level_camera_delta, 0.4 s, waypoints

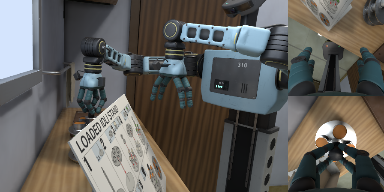R -174 206 841, 0 100 0, 53 0 85, 10, tips 19 -13 129, 19 13 130, -19 13 130, -19 -13 130. L 98 140 779, 0 100 0, -67 0 74, 112, tips 19 66 131, 19 -66 131, -19 -66 131, -19 66 131. Base. Camera 386, 1 17 99, 100 -7 0

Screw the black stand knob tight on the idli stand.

R500502500500616499490t499512495i500477488m500478489r500522489 L500500500 B500500500
